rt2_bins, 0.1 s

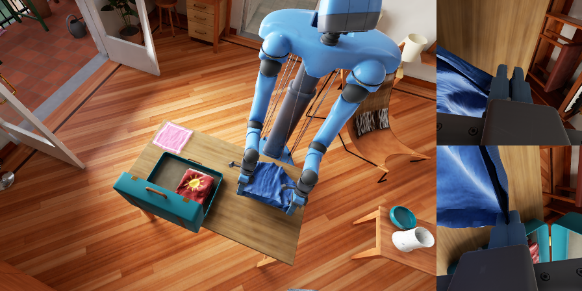R 637 -132 157, 54 4 -84, 84 1 54, 3. L 637 139 158, 55 -4 -83, 83 0 55, 8. Base. Camera 1093 -118 1310, -50 -17 -85, -39 92 4

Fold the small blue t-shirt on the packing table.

0 135 128 121 127 130 128 239 135 128 121 128 131 129 239 128 128 128
